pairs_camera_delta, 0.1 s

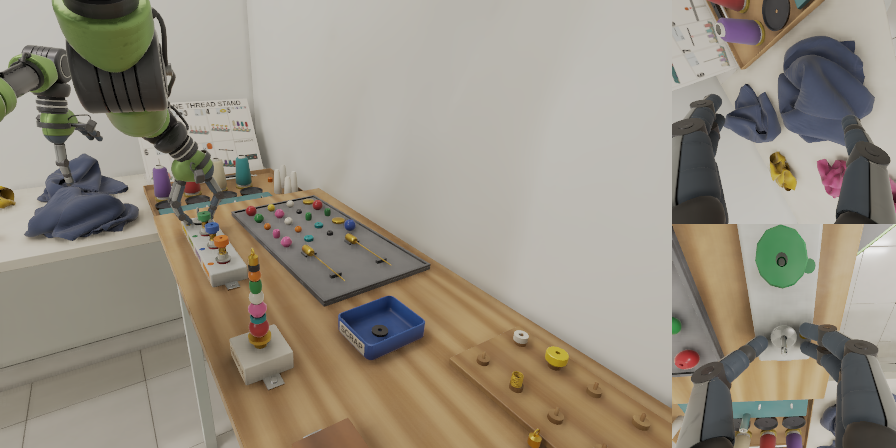R -321 -21 959, -2 92 39, -84 20 -51, 35, tips 0 -27 145, 12 25 146, -12 25 147. L -648 -171 1049, -5 53 84, -10 84 -54, 126, tips 0 75 145, 12 -74 147, -12 -74 147. Base. Camera 419, 1 -92 -40

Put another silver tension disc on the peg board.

R: position x=+0 y=+0 z=+0 grip=-5 thumb thumb_x=+0 thumb_y=+4 thumb_z=+0 index index_x=+0 index_y=-3 index_z=+0 middle middle_x=+0 middle_y=-4 middle_z=+0 | L: position x=+0 y=+0 z=+0 | base forward=+0 left=+0 turn_left=+0.0
